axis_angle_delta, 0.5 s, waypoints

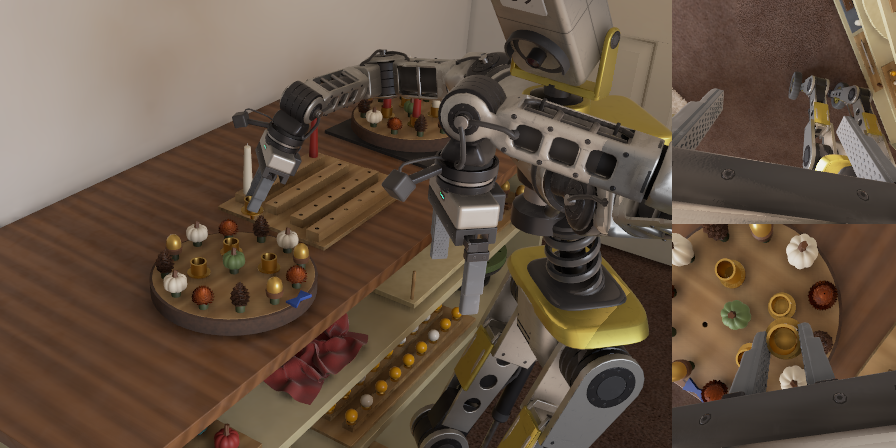R 474 -272 145, 42 0 -91, 0 -100 0, 28. L 296 341 356, 0 0 -100, 0 -100 0, 110. Base. Camera 608 1184 914, -17 -86 -49, -98 18 3

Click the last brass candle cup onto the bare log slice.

right position: 3.9 12.6 -2.0; rotation: 0.61 -0.59 0.53 0.1; gripper: 0.0
left position: 0.0 0.0 0.0
base: 0.0 0.0 0.0
